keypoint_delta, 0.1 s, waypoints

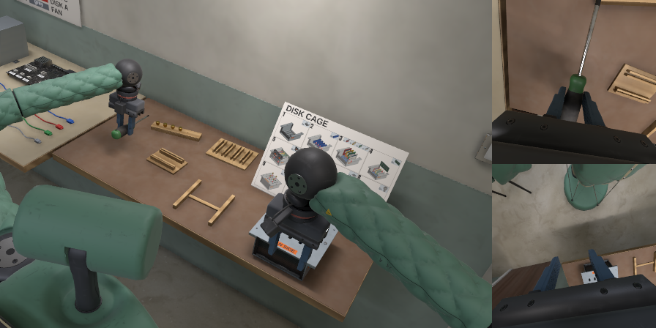R 172 692 613, 0 100 0, -86 0 52, 54. L -292 951 1343, -5 99 -9, 90 1 -43, 31. Base. Camera 1034, 8 61 79, 99 -13 0

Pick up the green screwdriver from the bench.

R498500499502499502501499501 L568472447472499506527499477 B500500500
